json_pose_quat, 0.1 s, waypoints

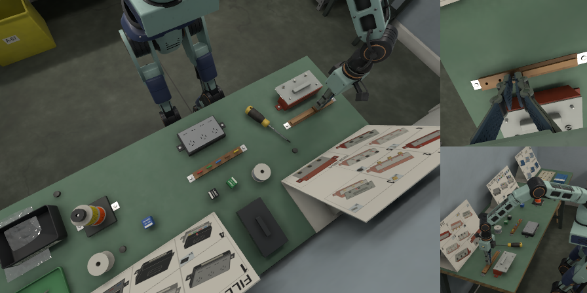R 547 346 40, 0 0 -100, 0 -100 0, 8. Base. Camera 681 -218 701, -26 21 -94, 52 85 5
{"arm": {"position": [0.547, 0.346, 0.040], "rotation": [0.002, -1.000, 0.000, 0.000], "gripper": 0.008}, "base": [0.000, 0.000, 0.000]}

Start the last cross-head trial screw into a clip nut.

{"arm": {"position": [0.547, 0.346, 0.055], "rotation": [0.002, -0.998, -0.063, 0.000], "gripper": 0.000}}
